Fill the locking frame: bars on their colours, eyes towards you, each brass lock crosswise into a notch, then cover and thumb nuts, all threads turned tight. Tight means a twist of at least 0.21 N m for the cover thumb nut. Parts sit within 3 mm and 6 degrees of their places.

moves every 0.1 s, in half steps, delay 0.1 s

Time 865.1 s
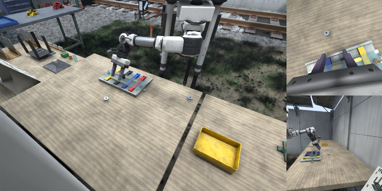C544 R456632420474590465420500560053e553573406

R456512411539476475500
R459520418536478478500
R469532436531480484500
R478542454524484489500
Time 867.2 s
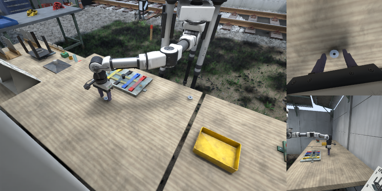C544 R445652398500600501415500552053e534591413

R500506500
hold
R500502500500500500460
R500500500500500500460
R500500500500500500460
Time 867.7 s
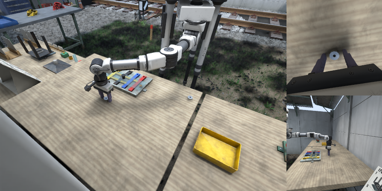C544 R445654398500600501414500552053e534591413

hold
R500500500500500500460
R500500500500500500471
hold
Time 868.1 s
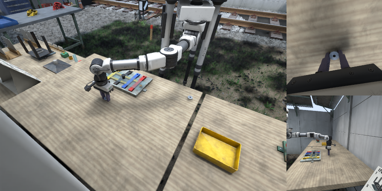C544 R445654398500600501414500552027e534591413

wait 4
R500486500
R499472502
R499448504500494500500
R499434514500488500500
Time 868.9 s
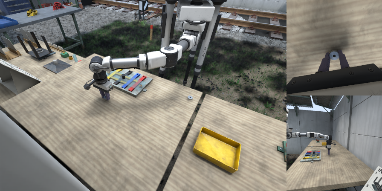C544 R445648398500600501414500551027e534588413

R496428540500478500500
R493434569500472500500
R490454592500468500500
R488474604500464500500
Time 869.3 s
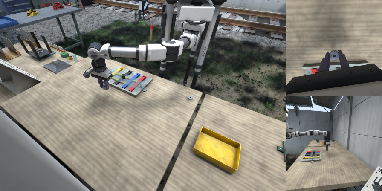C544 R444635411499600500406499534027e535581414

R486490610501462498500
R488496611501462498500
R488500611500462500500
R488500611500462500500
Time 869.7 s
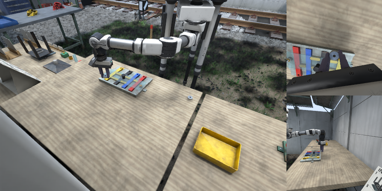C544 R441634434500600500400500507027e530578417

R487502608502464501500
R487504602502468501500
R489510586500474500500
R493518569501480498500
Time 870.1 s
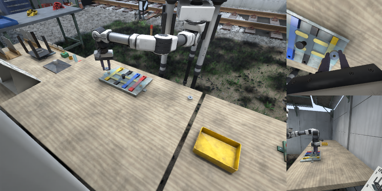C544 R439635455499600500401499484027e524577423

R494522542501488498500
R498522519500492500500
R498514506
hold
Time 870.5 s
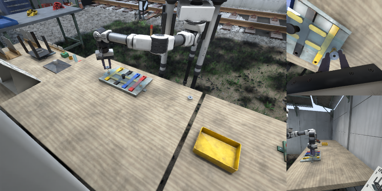C544 R438639461500600500403500477027e521579425

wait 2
R501502498
R501506498
R501510498
R501512498
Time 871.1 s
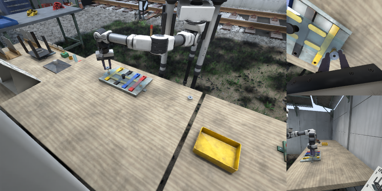C544 R438640460500600500403500478027e521579424

R502512501
R502512501
R500512500
R500510500
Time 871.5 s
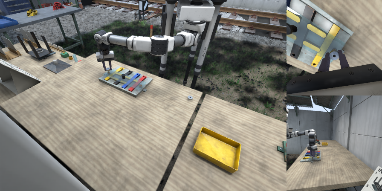C544 R438642460500600500403500478027e522580424

R500508500
R500506500
hold
hold
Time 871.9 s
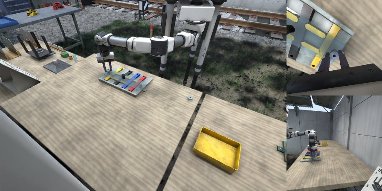C544 R438644460499600501403499478027e521581424

R500502500500522500500
R500502500500558500500
R500502500500584500500
R500502500499594502500
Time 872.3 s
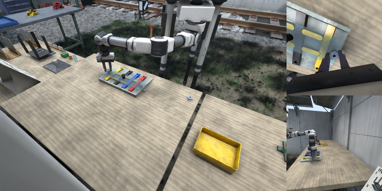C544 R438644460500600501401499512027e521582424

R500502500499598502500
R500502500500598500500
R500502500500596500500
R500502500500596500500
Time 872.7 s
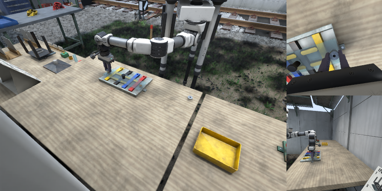C544 R438644460499600500431499572027e521583424

R500502500500596500500
R500502500500596500500
R500502500500596500500
R500502500500596500500
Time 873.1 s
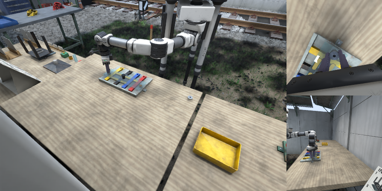C544 R438644460500600500493500600027e521584424

R500502500500596500500
R500502500500596500500
R500502500500596500500
R500502500500596500500
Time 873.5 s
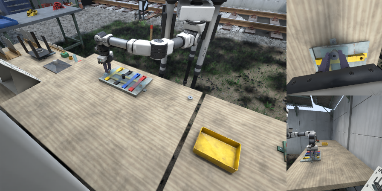C544 R438644461500600500558500582027e521585424

R500502500500596500500
R500500500500596500500
R500502500500596500500
R500502500500596500500
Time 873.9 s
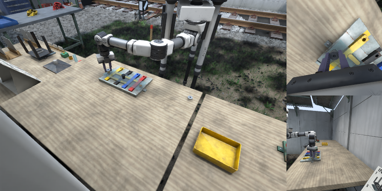C544 R438644461500600500597500526027e521586424

R500502500500596500500
R500502500500596500500
R500502500502596501500
R500502500500596500500
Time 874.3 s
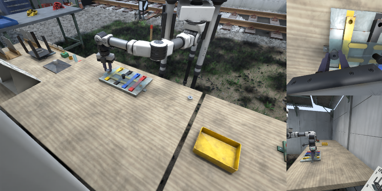C544 R438644461500600500591501459027e521587423

R500500500500596500500
R500502500500596500500
R500502500500596500500
R500502500500596500500
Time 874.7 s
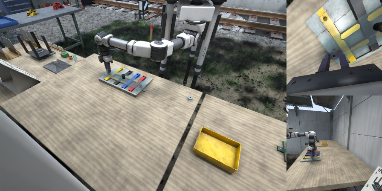C544 R438644460500600500544500410027e521587423

R500500500500596500500
R500502500500596500500
R500502500500572500500
R500502500500536500500
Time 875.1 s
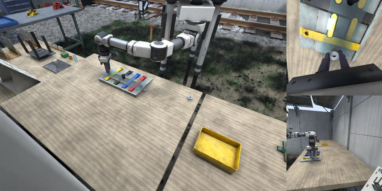C544 R438644460500600500483500401027e521588423

hold
hold
R500502500500500500510
R500502500500498500500
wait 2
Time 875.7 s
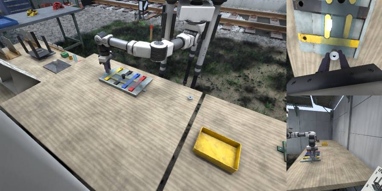C544 R438644460500600500479500402032e521588423

R500500500500498500500
hold
R500500500500492500500
R500500500502458501500
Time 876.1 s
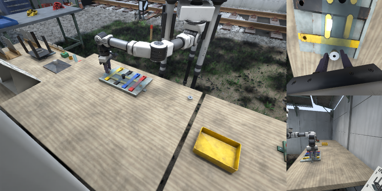C544 R438644460500600500480500402037e521588423

R500500500502420501500
R500498500500398500500
R500500500500392500500
R500500500500390500500
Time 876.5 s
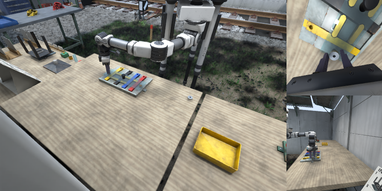C544 R438644460499600500536501407037e521587423

R500500500500390500500
R500500500501390498500
R500500500501390498500
R498500499500390500500e500502500
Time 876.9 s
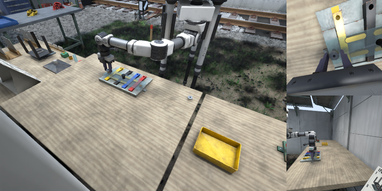C544 R438644460500600501592501460037e521586423

R500500500500390500500
R500500500500392500500
R500500500500392500500
R500500500500390500500
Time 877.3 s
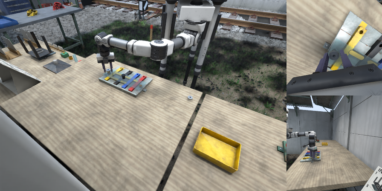C544 R438644460499600500593500536037e521585424

R500500500500390500500
R500500500500390500500
R500500500500390500500
R500500500500390500500
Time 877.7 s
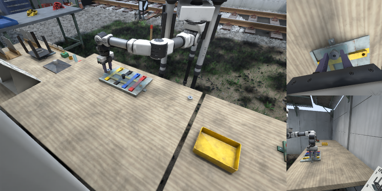C544 R438644460499600500540500592037e521584424

R500500500500392500500
R500500500500392500500
R500500500500390500500
R500500500500390500500
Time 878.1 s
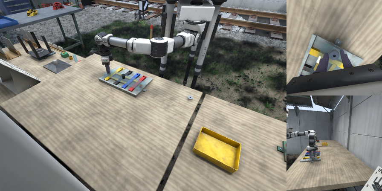C544 R438644460500600500464500593037e521582424

R500500500500390500500
R500500500500390500500
R500500500500390500500
R500500500500392500500e503496500
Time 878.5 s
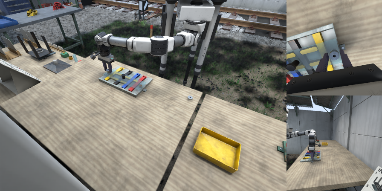C544 R438644460499600500408499540037e521580424

R500500500500392500500
R500500500500390500500
R500500500500398500500
R500500500500434500500
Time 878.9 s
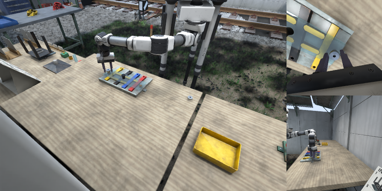C544 R438644460499600500407499464037e521578425

hold
R500500500500496500500
hold
R500500500500500500463
R500500500500502500500
hold
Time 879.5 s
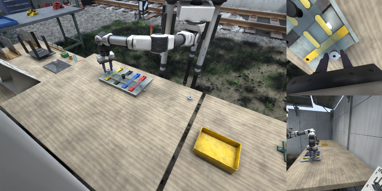C544 R438644460499600500416499446037e521578425

R500500500500502500500
hold
hold
R500500500500508500500
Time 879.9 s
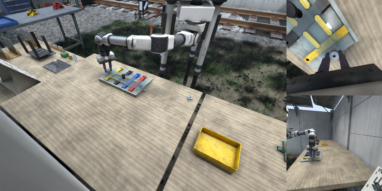C544 R438644460499600500415499447027e521578425

R500500500500542500500
R500500500500580500500
R500500500500602500500
R500500500500608500500
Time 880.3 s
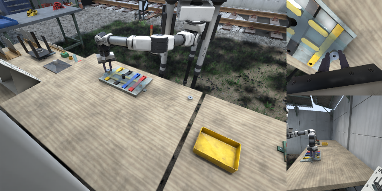C544 R438644460499600500402499482027e521579424

R500500500500610500500
R500500500500610500500
R500500500500610500500
R500500500500610500500
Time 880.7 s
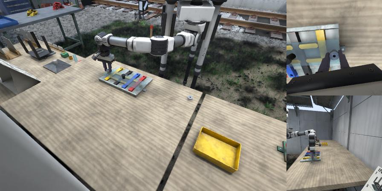C544 R438644460499600500418499557027e521581424

R500500500500610500500
R500500500500610500500
R500500500500608500500
R500500500500608500500
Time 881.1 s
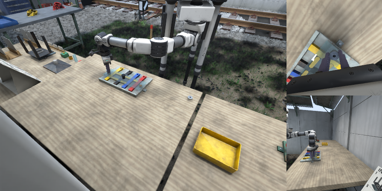C544 R438644460500600500482500598027e521583424

R500500500500610500500
R501500498500610500500
R501500498500610500500
R501500498500610500500
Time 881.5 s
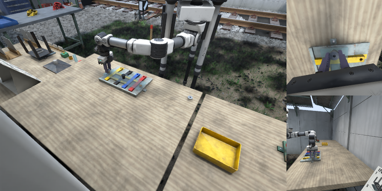C544 R438644461500600500557500582027e521584424

R500500500500610500500
R500500500500608500500
R500500500500608500500
R501500498500610500500
